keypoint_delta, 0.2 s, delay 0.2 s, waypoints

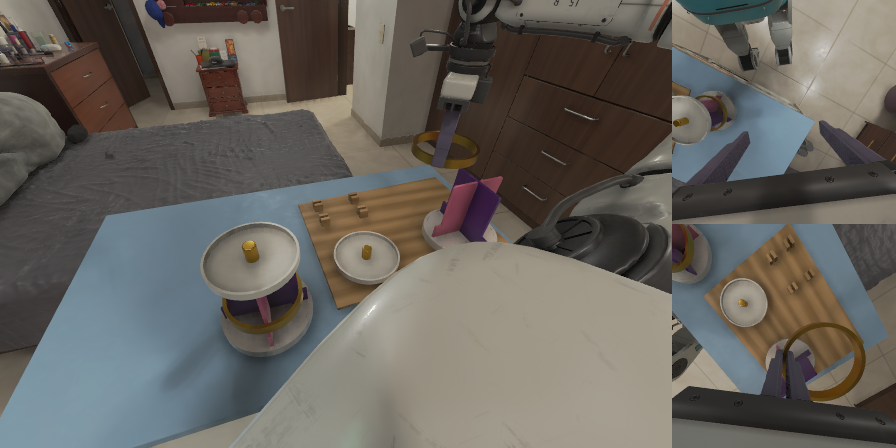R 215 278 510, -1 100 1, 44 -1 90, 7. L -340 185 69, 0 100 0, -61 0 -79, 128. Base. Head -52 42. Camera 501, 0 67 74, 100 0 0

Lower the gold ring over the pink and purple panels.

R560503441506499504500499492 L500500500500500500500500500 B500500501 E505501
